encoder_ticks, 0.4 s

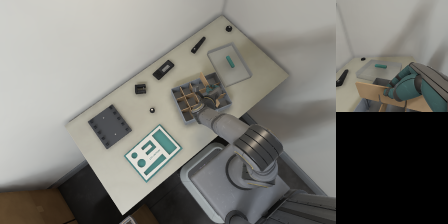R joints -39 17 -37 138 98 -44 23, 427 -135 128, 67 -26 -70, -36 -93 0, 0, tips 13 34 105, 14 45 106, 5 37 55. Torso joints 538. Base. Camera 218 245 992, 26 -17 -95, -62 -78 -3
1599,2236,1628,3618,3160,1552,2314,0,13,34,105,14,45,106,5,37,55,538,0,0,2048

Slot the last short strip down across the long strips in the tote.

1603,2241,1628,3617,3172,1547,2316,0,14,37,103,15,41,104,5,37,56,538,0,0,2048
